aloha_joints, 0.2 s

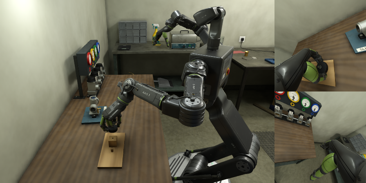R joints 117 49 -78 115 -94 97 -115, 436 -174 302, 0 0 -100, 100 0 0, 96, tips 15 -12 123, 21 106 124, 4 106 125, -13 107 122, -28 104 102. L joints 101 114 -101 125 51 -81 74, 287 564 69, 0 -1 -100, -48 -88 1, 40, tips 15 -16 124, 24 -70 125, 7 -72 125, -10 -40 59, -21 -39 54. Torso joints 384. Base. Camera -254 1115 631, 52 -73 -44, -82 -57 -1
[1.765, 1.988, -1.761, 2.176, 0.886, -1.412, 1.300, 0.42, 0.015, -0.016, 0.124, 0.024, -0.070, 0.125, 0.007, -0.072, 0.125, -0.010, -0.040, 0.059, -0.021, -0.039, 0.054, 2.035, 0.853, -1.360, 2.002, -1.647, 1.687, -2.008, 1.00, 0.015, -0.012, 0.123, 0.021, 0.106, 0.124, 0.004, 0.106, 0.125, -0.013, 0.107, 0.122, -0.028, 0.104, 0.102, 0.384, 0.000, 0.000, 0.000]

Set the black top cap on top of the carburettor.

[1.780, 1.851, -1.669, 2.142, 0.940, -1.609, 1.417, 0.26, 0.016, -0.032, 0.122, 0.023, -0.062, 0.124, 0.006, -0.066, 0.123, -0.010, -0.041, 0.057, -0.021, -0.040, 0.053, 2.034, 0.852, -1.361, 2.001, -1.648, 1.686, -2.009, 1.00, 0.015, -0.012, 0.123, 0.021, 0.106, 0.124, 0.004, 0.106, 0.125, -0.013, 0.107, 0.122, -0.028, 0.104, 0.102, 0.384, 0.000, 0.000, 0.000]
